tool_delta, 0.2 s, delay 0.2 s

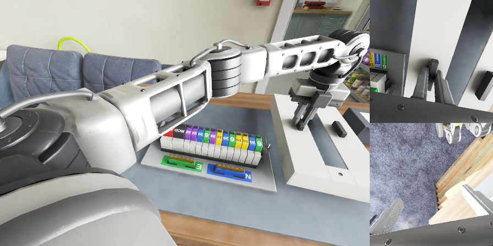R 430 112 -184, 0 100 0, -66 0 75, 110. L 343 310 378, 0 100 0, 96 0 -27, 13. Base. Head 49 40. Camera 412, 0 64 77, 100 0 0

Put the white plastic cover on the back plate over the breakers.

R500500500 L495480414500500513487 B500500500 E500500
